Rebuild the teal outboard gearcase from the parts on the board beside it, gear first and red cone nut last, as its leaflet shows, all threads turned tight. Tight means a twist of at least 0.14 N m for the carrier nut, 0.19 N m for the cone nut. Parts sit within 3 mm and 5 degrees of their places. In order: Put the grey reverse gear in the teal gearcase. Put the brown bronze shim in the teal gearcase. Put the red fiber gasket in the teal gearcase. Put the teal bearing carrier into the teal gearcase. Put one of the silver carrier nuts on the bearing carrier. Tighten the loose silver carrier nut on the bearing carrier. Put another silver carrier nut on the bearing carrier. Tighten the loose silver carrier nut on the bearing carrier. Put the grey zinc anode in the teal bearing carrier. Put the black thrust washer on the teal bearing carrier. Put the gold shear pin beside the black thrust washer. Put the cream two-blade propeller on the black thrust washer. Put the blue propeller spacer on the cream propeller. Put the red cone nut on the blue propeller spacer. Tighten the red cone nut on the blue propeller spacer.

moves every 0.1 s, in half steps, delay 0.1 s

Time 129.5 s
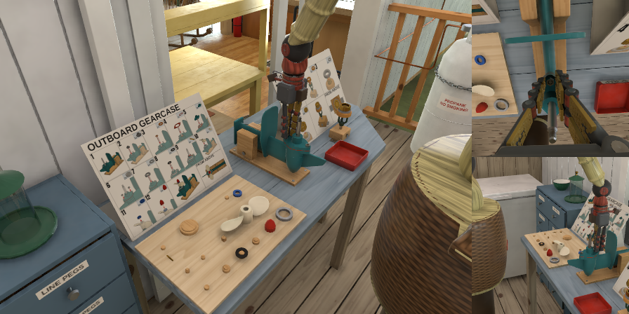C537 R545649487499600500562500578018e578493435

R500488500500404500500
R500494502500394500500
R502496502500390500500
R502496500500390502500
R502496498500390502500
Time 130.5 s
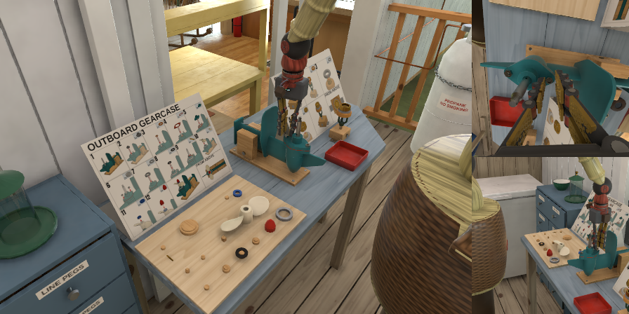C537 R545647488500600500406500533018e577493434

R504496499500390502500
R504496499500390502500
R505498497500390500500
R503502497500406500500
R503510497500434500500
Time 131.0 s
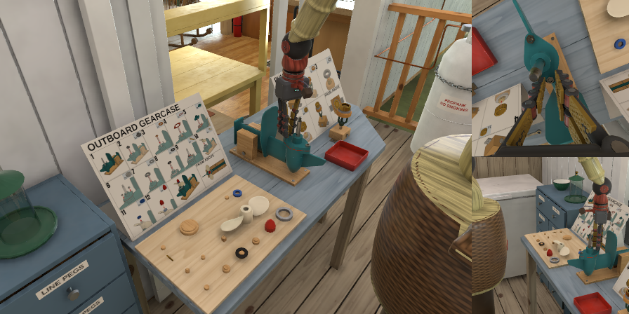C537 R545648487500600500418500443018e578493435

R503512497500462500500
R504506499
hold
hold
hold
R502496498500502500482
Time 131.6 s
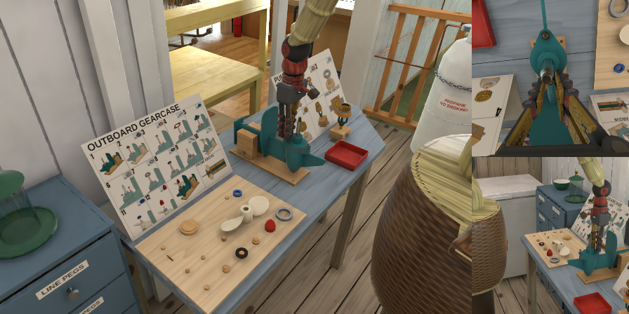C537 R545650487500600500428500430018e577494435

hold
R502498500500502500500
R502498500500502500500
R504496499500502500500
R502496500500510500500
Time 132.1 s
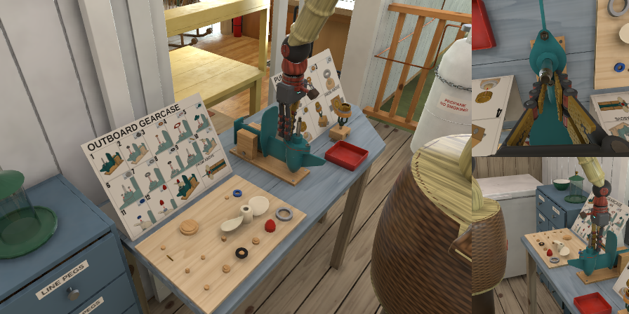C537 R545650487500600500427500431012e577494435

R503496497500546500500
R503496497500584500500
R502496498500604500500
R502496498500608500500
R502496498500610500500
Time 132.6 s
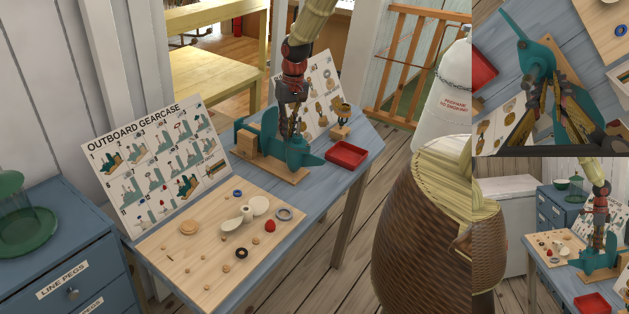C537 R545650487500600500400500493011e577494435

R502496500500610500500
R502496500500610500500
R502496500502610500500
R502496500502610500500
R502496500500610500500
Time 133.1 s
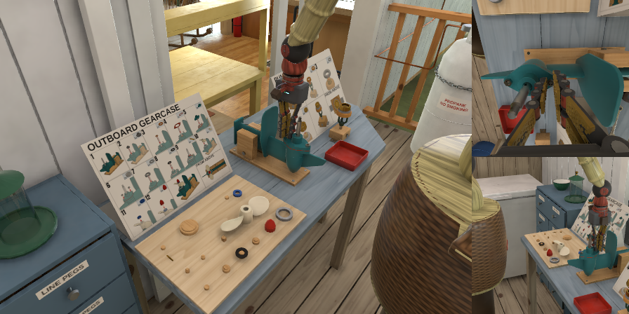C537 R545650487500600500439500579010e577495435

R502496500502610500500
R502496500502610500500
R502496500500610500500
R504496499500608500500
R504496499502608500500
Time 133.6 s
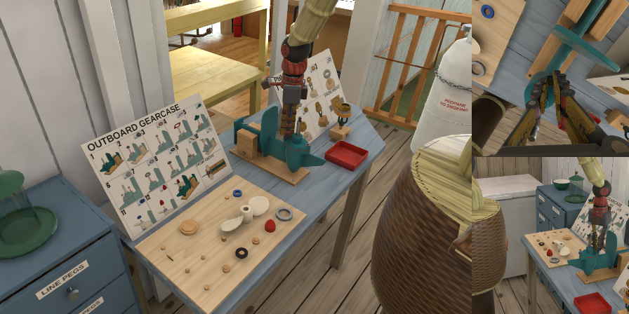C537 R545650487500600500531500595010e577495435

R504496499502602500500
R504496499500566500500
R504496499500526500500
hold
hold
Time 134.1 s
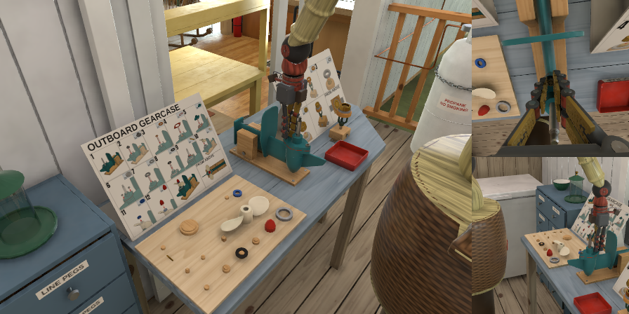C537 R545650487500600500572500569010e577494435

R504496499500500500510
R504496499500500500508
hold
hold
hold
hold
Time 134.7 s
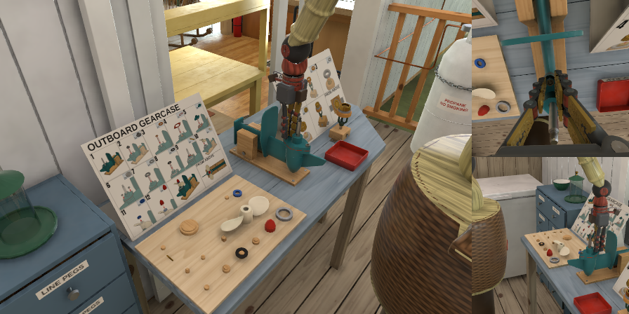C537 R546650487500600500573500569018e577494435

R502496500500494500500
R502488500500470500500
R500480500500440500500
R500482500500414502500
R500490500500398502500
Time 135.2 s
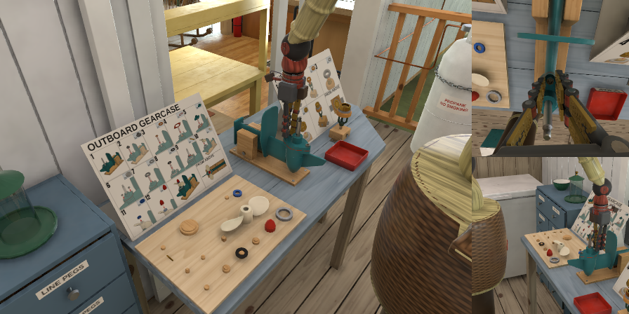C537 R545648487500600500542500591018e578493434

R502496500500392500500
R500498502500390500500
R502498500500390500500
R502496500500390500500
R502496500500390500500
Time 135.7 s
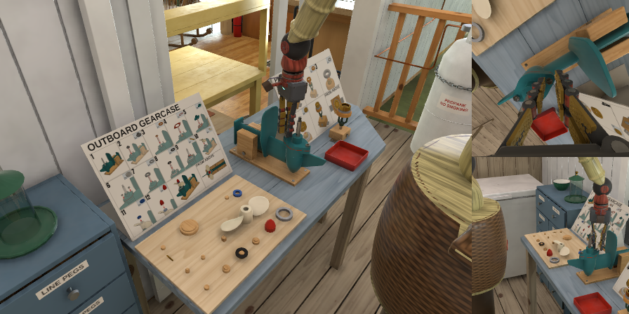C537 R545648488500600500449500586018e577493434

R502496500500390500500
R504498499500390500500
R504496499500390502500
R502496500498390500500
R502496498500390500500
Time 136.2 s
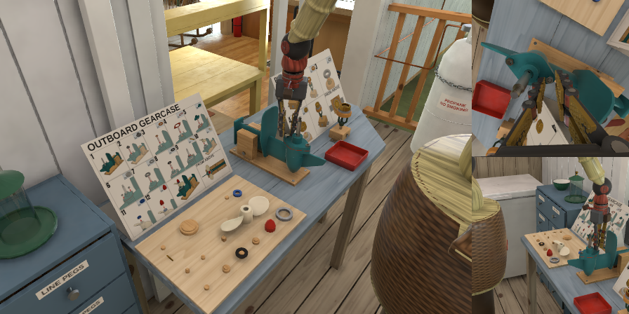C537 R545647488500600500400500505018e578493435

R503498497500390500500
R505498497500396500500
R505506497500420500500
R503514497500448500500
R503512497500474500500
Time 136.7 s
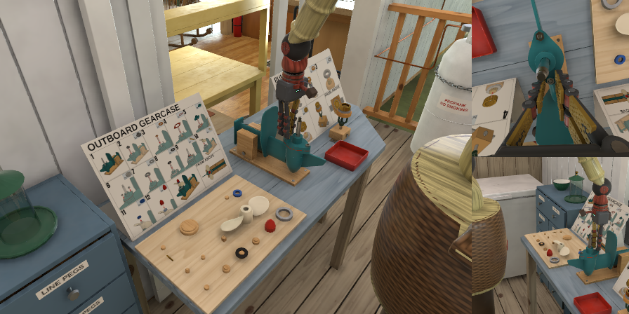C537 R545649487500600500426500433018e577494435

hold
hold
hold
hold
R502496500500502500482
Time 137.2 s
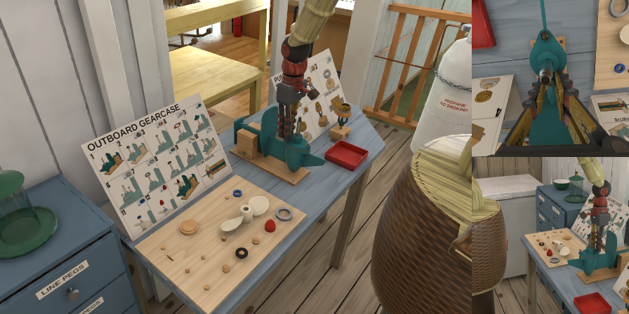C537 R545650487500600500428500430018e577494435

hold
R502496500500502502500
R502498500500506502500
R504496499500524500500
R504496499500548500500
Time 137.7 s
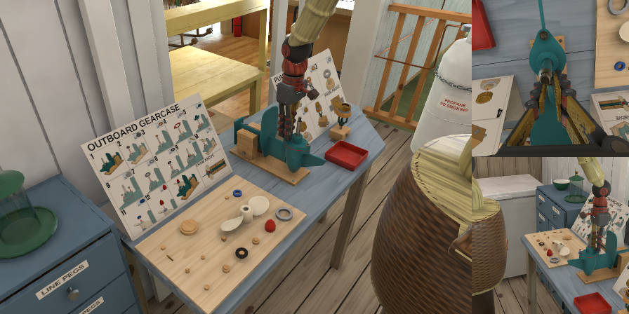C537 R545650487500600500423500436012e577494435

R502496498500580500500
R502496498500604500500
R502496498500614500500
R502496500500616500500
R502496500500616500500
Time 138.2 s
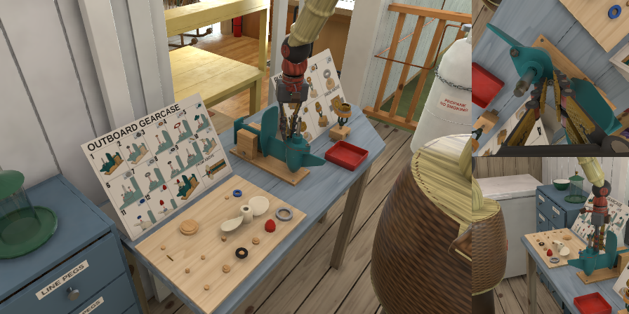C537 R545650487500600500402500518011e577494435

R502496500500618502500
R502496500500618502500
R502496500500618500500
R502496500502618500500
R502496500502616500500
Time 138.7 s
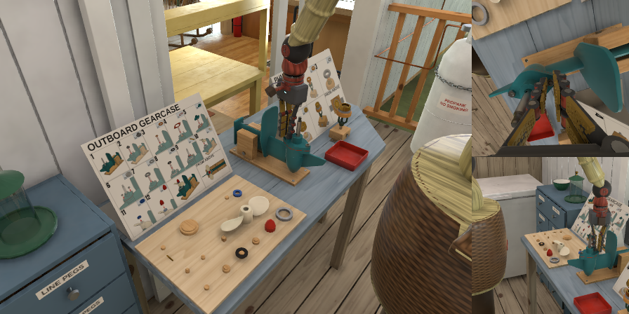C537 R545650487500600500466500594010e577495435

R502496500500616500500
R502496500500618500500
R504496499500618500500
R504496499500610500500
R504496499500570498500
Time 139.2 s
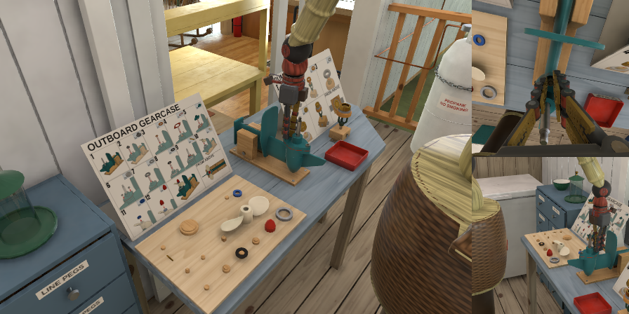C537 R545650487499600500563500577010e577494435

R504496499500528498500
hold
hold
R504496499500500500510
R504496499500500500508
hold
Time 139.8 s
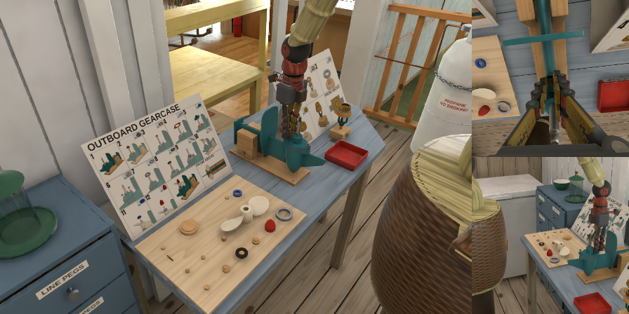C537 R545650487499600500573500569010e577495435

hold
hold
hold
R502496500500494500500
R500488500500470500500
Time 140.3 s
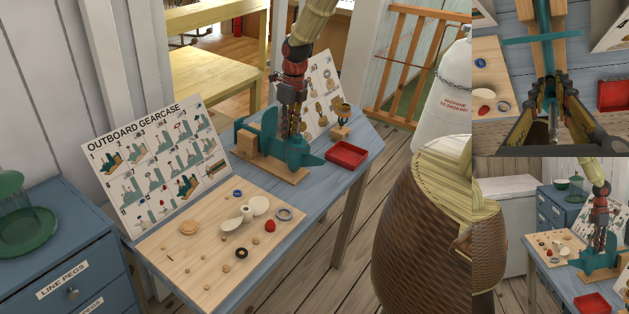C537 R546650487500600500573500569018e577494435

R500480500500440500500
R500482500500414500500
R500492500500398500500
R500496502500392502500
R502496502500390502500
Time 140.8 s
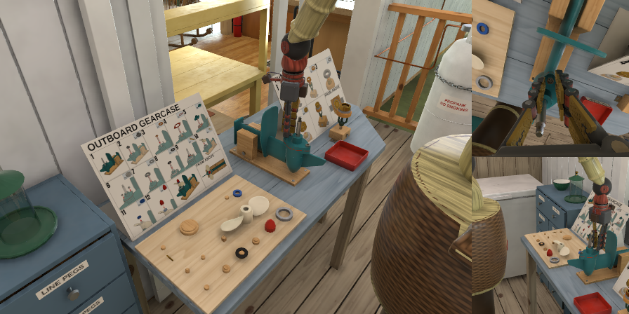C537 R545648487500600500515500599018e577493435

R502496500500390500500
R503498497500390500500
R502496498500390500500
R502496500500390500500
R502496500500390500500
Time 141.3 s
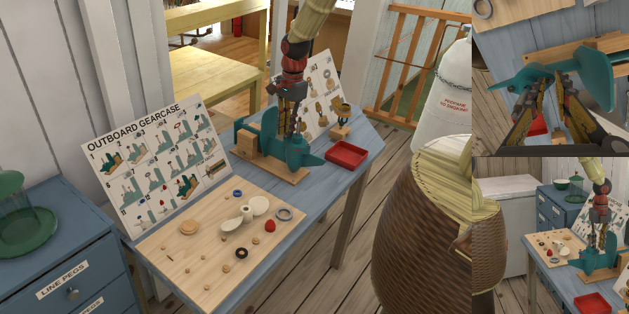C537 R545648487500600500426500567018e577493434

R505496505500390502500
R508496510500390502500
R506496511500390502500
R504498499500390500500
R503496493500394500500
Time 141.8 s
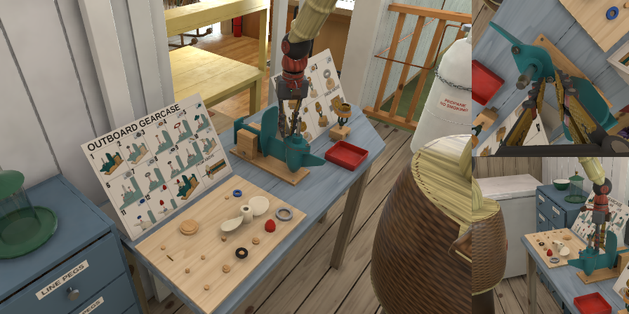C537 R545648488499600500403499477018e578493435

R502504491500418500500
R503512495500448500500
R503512497500476500500
hold
hold
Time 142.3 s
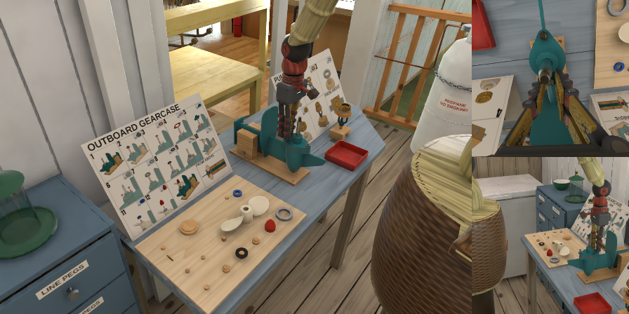C537 R545650487500600500428500431018e577495435

R504496499
hold
hold
R502496500500500500482
R502496500500502500500
hold
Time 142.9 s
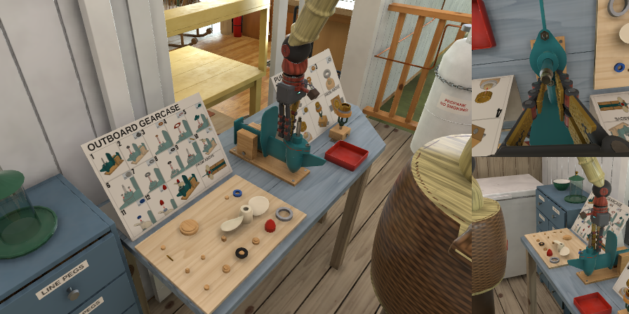C537 R545650487500600500427500431018e577495435

R502498498500506500500
R502498498500524500500
R502498498500548500500
R502498498500578500500
R502496498500602500500
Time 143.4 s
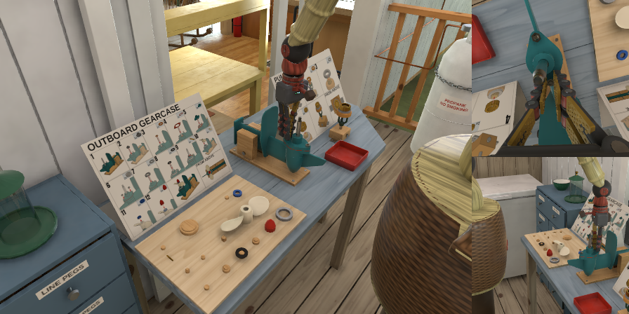C537 R545650487500600500409500458011e577495435

R502496498500614500500
R502496498500616500500
R502496500500616500500
R502496500500618502500
R502496500502618502500
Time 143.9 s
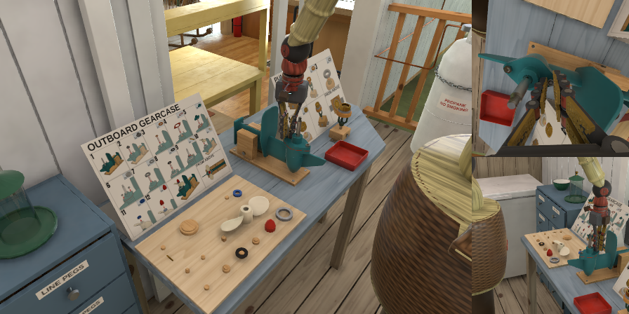C537 R545650487500600500418500557010e577495435

R502496500502618500500
R502496500502618500500
R502496500500618500500
R502496500500618500500
R502496500500616500500
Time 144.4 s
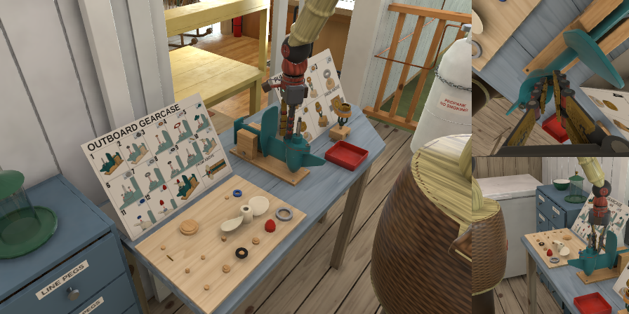C537 R545650487500600500508500600010e577495435

R502496500500616500500
R504496499500610500500
R504496499500572500500
Re488504513
hold
